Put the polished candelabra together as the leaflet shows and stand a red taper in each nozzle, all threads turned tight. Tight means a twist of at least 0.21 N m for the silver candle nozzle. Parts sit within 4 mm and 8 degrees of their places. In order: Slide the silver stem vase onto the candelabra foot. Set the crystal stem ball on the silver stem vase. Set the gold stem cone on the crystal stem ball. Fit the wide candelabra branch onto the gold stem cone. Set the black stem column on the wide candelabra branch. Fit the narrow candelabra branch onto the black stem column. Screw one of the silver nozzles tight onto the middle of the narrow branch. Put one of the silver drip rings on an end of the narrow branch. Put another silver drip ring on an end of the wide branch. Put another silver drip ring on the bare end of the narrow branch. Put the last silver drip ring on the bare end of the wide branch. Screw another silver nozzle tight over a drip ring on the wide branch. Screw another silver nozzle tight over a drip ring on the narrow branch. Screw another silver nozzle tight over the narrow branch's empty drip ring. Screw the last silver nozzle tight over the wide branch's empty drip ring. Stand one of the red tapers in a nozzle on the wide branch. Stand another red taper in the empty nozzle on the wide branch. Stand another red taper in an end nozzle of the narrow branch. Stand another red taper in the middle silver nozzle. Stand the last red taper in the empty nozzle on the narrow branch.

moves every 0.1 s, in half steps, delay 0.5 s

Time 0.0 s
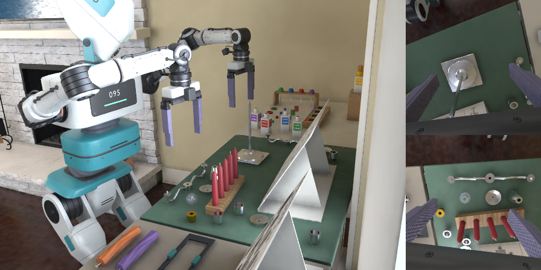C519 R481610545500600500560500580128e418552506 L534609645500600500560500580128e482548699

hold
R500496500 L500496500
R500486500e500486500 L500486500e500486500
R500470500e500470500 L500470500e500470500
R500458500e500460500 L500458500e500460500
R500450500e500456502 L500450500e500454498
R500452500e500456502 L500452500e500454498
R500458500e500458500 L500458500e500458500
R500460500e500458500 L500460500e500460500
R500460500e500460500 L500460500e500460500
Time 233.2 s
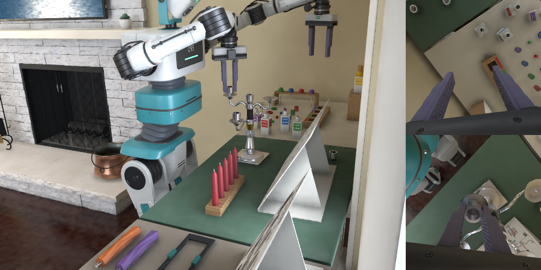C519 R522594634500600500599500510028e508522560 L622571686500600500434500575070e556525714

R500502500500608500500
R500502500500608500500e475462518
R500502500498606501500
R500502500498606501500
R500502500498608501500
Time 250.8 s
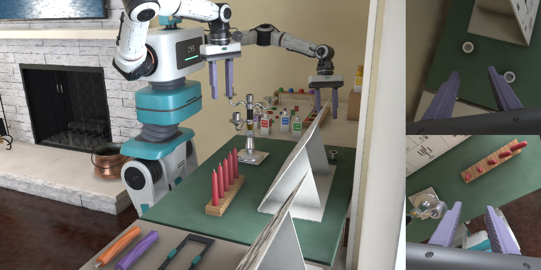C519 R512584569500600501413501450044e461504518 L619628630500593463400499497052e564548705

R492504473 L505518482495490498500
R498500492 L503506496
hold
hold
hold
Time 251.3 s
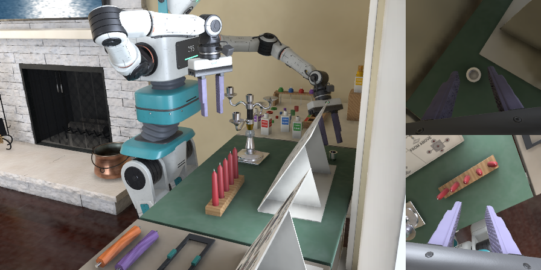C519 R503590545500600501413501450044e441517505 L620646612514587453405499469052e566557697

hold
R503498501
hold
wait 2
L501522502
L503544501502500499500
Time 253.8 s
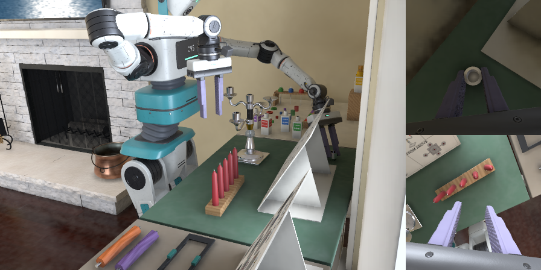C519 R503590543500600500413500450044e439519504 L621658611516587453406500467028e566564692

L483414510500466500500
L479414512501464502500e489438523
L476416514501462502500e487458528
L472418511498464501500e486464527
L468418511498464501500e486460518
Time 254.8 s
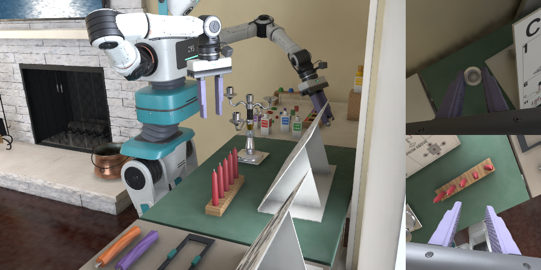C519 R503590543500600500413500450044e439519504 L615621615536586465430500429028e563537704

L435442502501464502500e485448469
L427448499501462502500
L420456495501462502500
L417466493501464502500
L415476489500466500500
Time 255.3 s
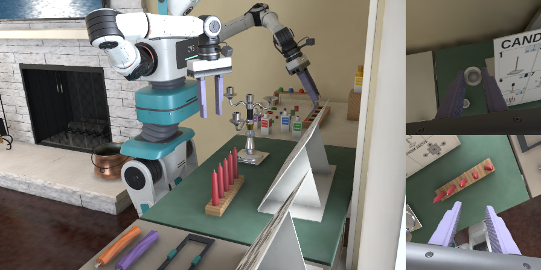C519 R503590543500600500413500450044e439519504 L602599618546586479458500409028e559524705

L413490484500464500500e481460427
L412500482499464503500e477464418
L415510478499466503500
L422518479501468502500
L440520482501472502500
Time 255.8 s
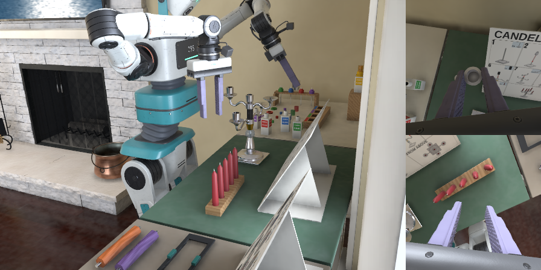C519 R503590543500600500413500450044e439519504 L582586618550587496492500400028e555511694

L461518487498480501500
L480510494
hold
hold
hold
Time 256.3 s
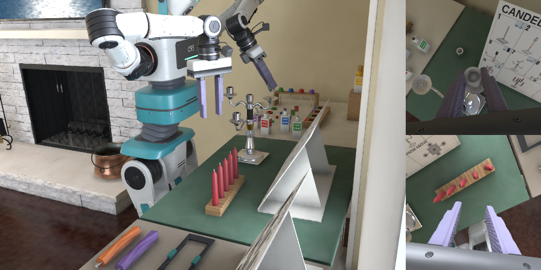C519 R503590543500600500413500450044e439519504 L558586613549586513524500403028e549503672

hold
hold
L503502501
L507502501
L508502503
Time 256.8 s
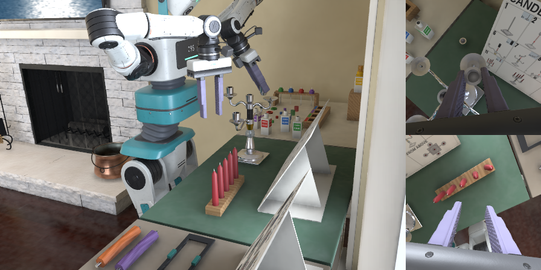C519 R503590543500600500413500450044e439519504 L553588612547587516533500406028e548503666

L508502503
L508504503
L511504504
L511502504
L508502503
L508502503
L508502503
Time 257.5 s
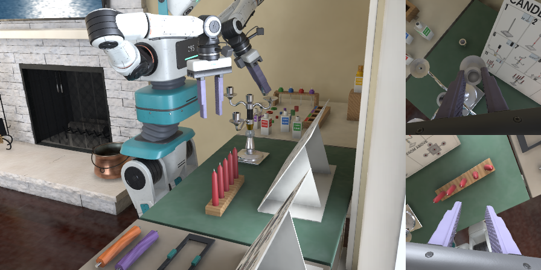C519 R503590543500600500413500450044e439519504 L555589612547587516533500406028e548503667

L509502505
L509502505
L508502503
L507504501
L504506500
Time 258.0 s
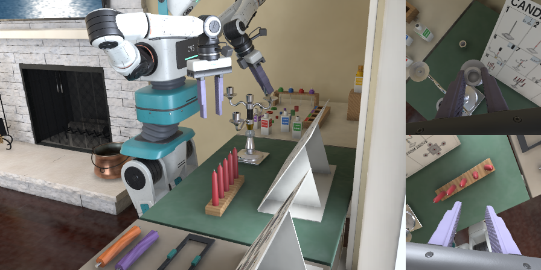C519 R503590543500600500413500450044e439519504 L557590613547587516533500406028e549504668

L503508501
L500510500
L500510500
L499508498
L499504498
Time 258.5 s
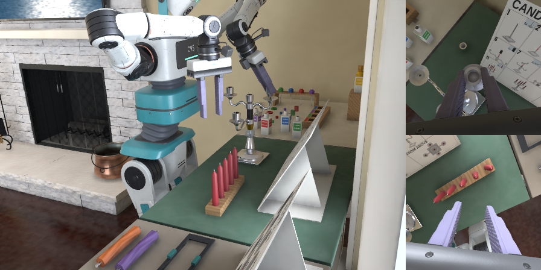C519 R503590543500600500413500450044e439519504 L559591614547587516533500406028e550505669

hold
hold
L499500498500500500515
hold
hold
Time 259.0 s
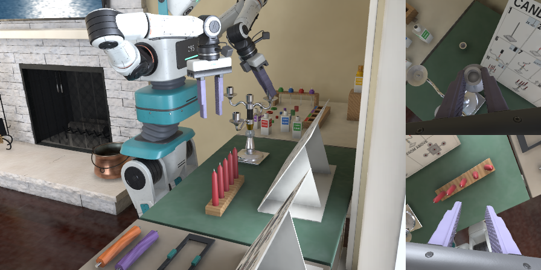C519 R503590543500600500413500450044e439519504 L560593614547587516533500406028e551506669

hold
hold
hold
L500500500499496503500
L500500500498492510500
L500502500494490516500
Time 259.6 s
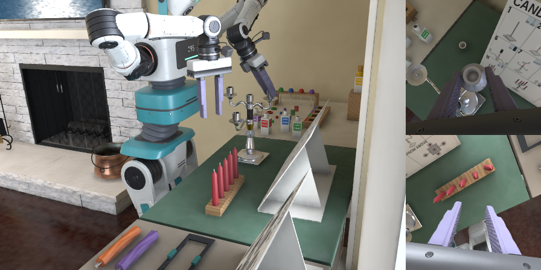C519 R503590543500600500413500450044e439519504 L560593614547587516533500406043e551506668

L498502501492486519500
L498500501489482523500
L498500501488482526500
L498502501487482524500
L497502499486482522500
L497500499484482523500
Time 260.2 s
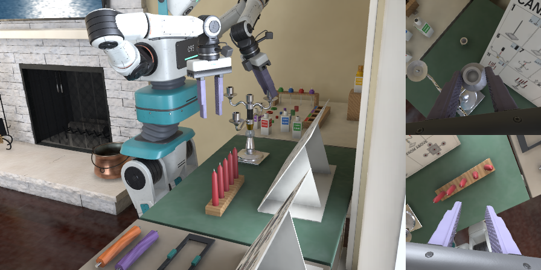C519 R503590543500600500413500450044e439519504 L559593614540590517538500407043e552507671

L497500499484482523500
L499500498487484519500
L499500498491488513500
L498500501494494507500
L500500500
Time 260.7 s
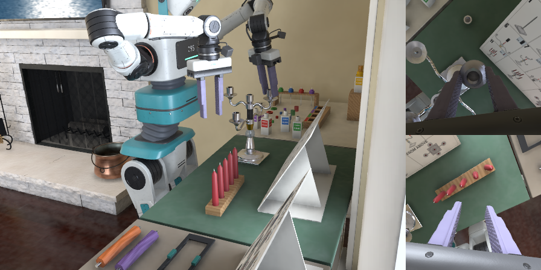C519 R503590543500600500413500450044e439519504 L559594614516598510553500415043e557513680

hold
L500500500500500500500
hold
L500500500500474500500
L500500500500432500500e490482498
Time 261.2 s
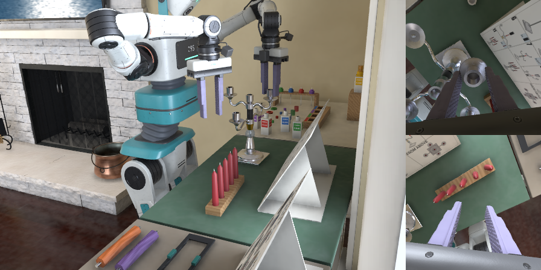C519 R503590543500600500413500450044e439519504 L558593613500600501563500423043e559517688

L500500500500428500500
L500500500500462500500
hold
hold
L500500500500502500474
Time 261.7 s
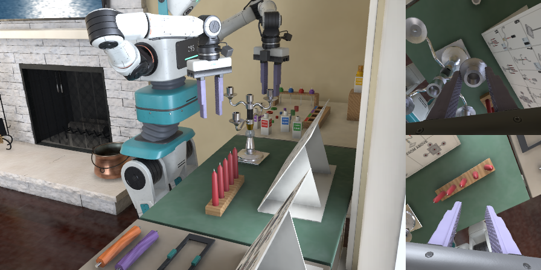C519 R503590543500600500413500450044e439519504 L558593613500600500575500433043e559517688

hold
L500500500500500500500
hold
hold
hold
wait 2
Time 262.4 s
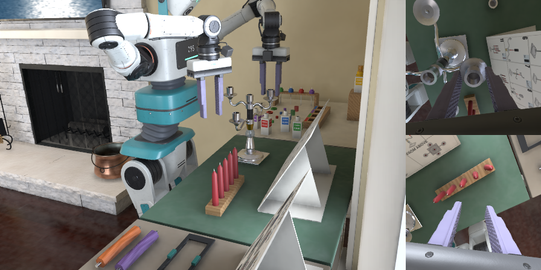C519 R503590543500600500413500450044e439519504 L558594613500600500589500454043e558515688

L500500500500546500500
L500500500500594500500
L500500500500608500500
L500500500500608500500
L500500500500608500500e508516503
L500500500500608500500
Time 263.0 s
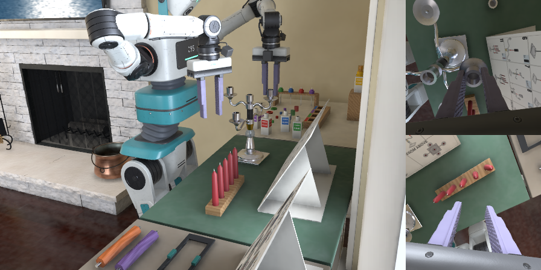C519 R503590543500600500413500450044e439519504 L559594613500600500587500450028e558515688

L500500500500610500500
L500500500500610500500
L501500497500610500500
L501500497500610500500e505516497
L499500498500608500500
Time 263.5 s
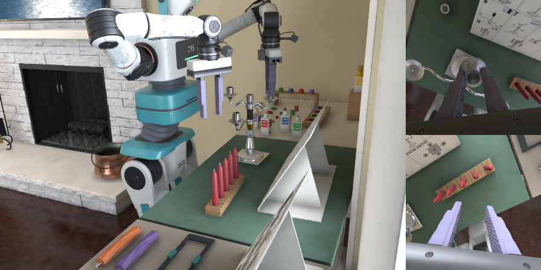C519 R503590543500600500413500450044e439519504 L558594614500600500502500400028e561521688

L499500498500608500500
L499500498500610500500
L498500496500610500500e504512494
L498500496501610502500
L498500496501610502500
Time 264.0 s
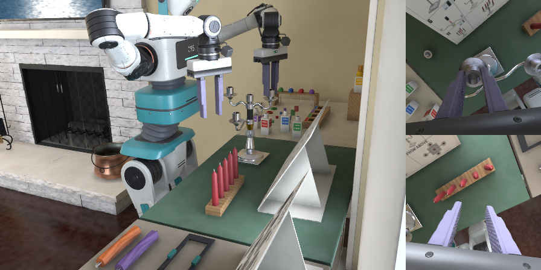C519 R503590543500600500413500450044e439519504 L559594614500600500414500449028e563526689

L496500497500610500500
L496500497501608502500
L496500497501608502500e503510496
L496500497501610502500
L496500497501610502500
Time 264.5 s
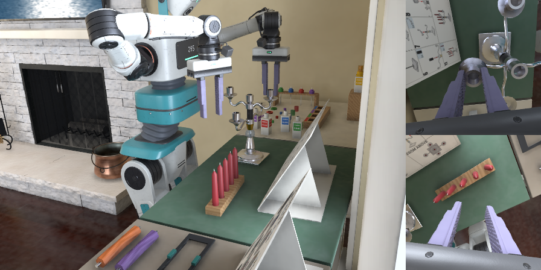C519 R503590543500600500413500450044e439519504 L559594614500600500413500548028e565531688

L497502499501610502500
L496502500500610500500e502508499
L496502500500610500500
L496502500501610502500
L496502500501602502513
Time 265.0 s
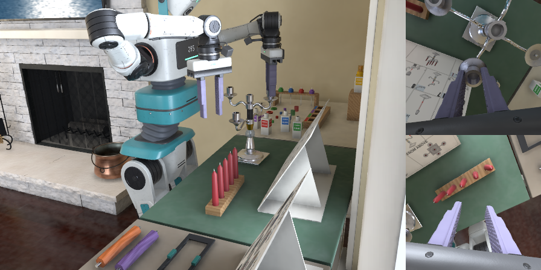C519 R503590543500600500413500450044e439519504 L559594614500600500498500600028e566535688

L498502501501564502500
hold
hold
L498500501
L498500501500500500500
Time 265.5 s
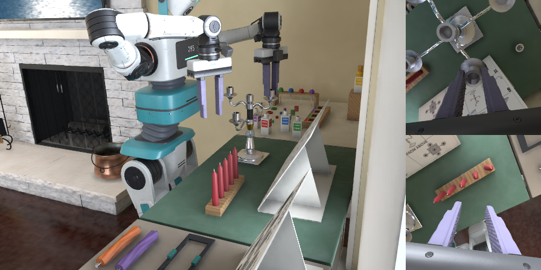C519 R503590543500600500413500450044e439519504 L559594613500600500585500552028e566539687

L500500500500492500500
L500500500500454500500
L500500500500412500500e496482502
L500500500500394500500
L500498500500390500500
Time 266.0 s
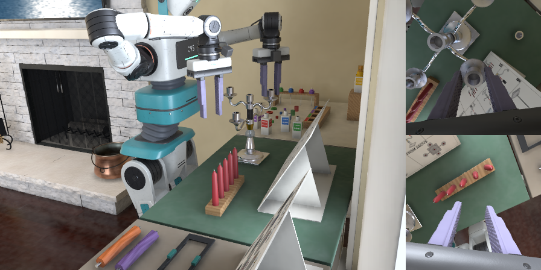C519 R503590543500600500413500450044e439519504 L558594614499600500593500536041e567540687

L500498500500390500500
L500500500500392500500
L500500500500392500500
L500500500500390500500e496484502
L500500500500390500500
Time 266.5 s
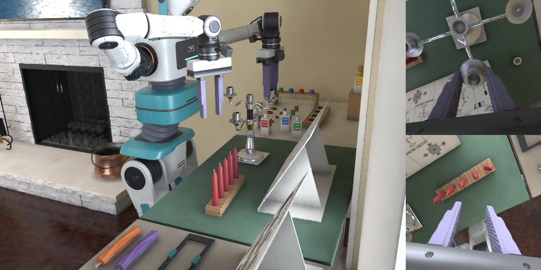C519 R503590543500600500413500450044e439519504 L558594614500600500552500586041e566537688

L500500500500392500500
L499500498500392500500e496482500
L499500498500390500500
L500500500500390500500
L500500500500392500500
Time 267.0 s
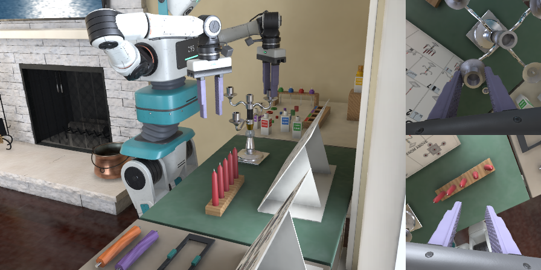C519 R503590543500600500413500450044e439519504 L558594614500600500451500587041e565534688

L501500502500392500500e493480503
L500500500499390498500
L500500500499390498500
L500500500500392500500
L500500500500392500500
